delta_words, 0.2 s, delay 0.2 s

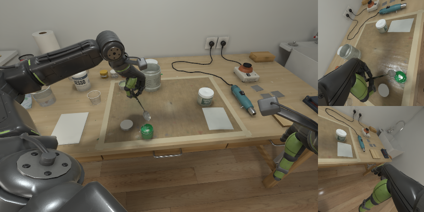R 293 335 195, 0 100 0, 63 0 78, 96, tips 15 -12 123, 21 106 124, 4 106 125, -13 107 122, -28 104 102. L -92 385 476, -13 97 -19, -54 -23 -81, 0, tips 17 -36 107, 19 -54 108, 7 -44 68, -10 -41 60, -21 -41 54. Camera 1316, 0 67 74, 100 0 0

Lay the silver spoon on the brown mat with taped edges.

R right 0 L right 12 down 38 away 57 tipnear 9 tipright 10 open 1t501496498i500503499m500500500r500500500l501500500
